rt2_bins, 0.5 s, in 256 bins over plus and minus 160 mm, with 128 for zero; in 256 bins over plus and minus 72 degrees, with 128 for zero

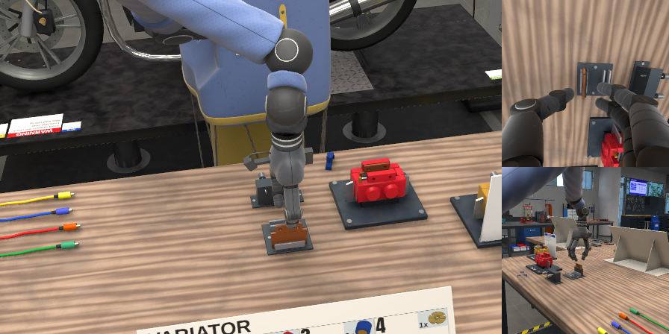R 785 -70 108, -8 0 -100, -100 4 8, 38, tips 0 -31 176, 15 30 178, -15 29 178. Camera 1875 -270 1034, -80 9 -59, 16 99 -6

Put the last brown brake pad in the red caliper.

0 128 128 124 128 128 128 191 128 128 128 128 128 128 128 128 128
